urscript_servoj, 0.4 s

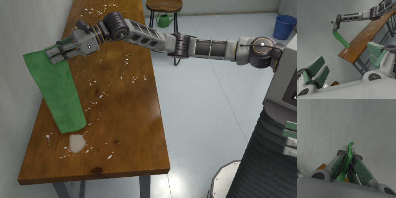R joints 57 71 -21 80 -138 52 22, 702 -736 380, 88 -42 -23, -43 -90 3, 5. L joints 19 25 -19 140 -104 58 -38, 416 -31 243, 25 -97 -7, -91 -21 -36, 112. Torso joints 390. Camera 1063 -24 854, -57 -47 -68, -64 77 0
servoj([0.9949, 1.2381, -0.3582, 1.3982, -2.4020, 0.9110, 0.3770]) # right
rq_move(244) # right
servoj([0.3230, 0.4340, -0.3229, 2.4461, -1.8205, 1.0099, -0.6684]) # left
rq_move(0) # left
set_torso([0.390])

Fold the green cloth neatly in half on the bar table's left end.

servoj([0.8931, 1.2403, -0.3916, 1.4909, -2.5214, 0.8964, 0.4830]) # right
rq_move(240) # right
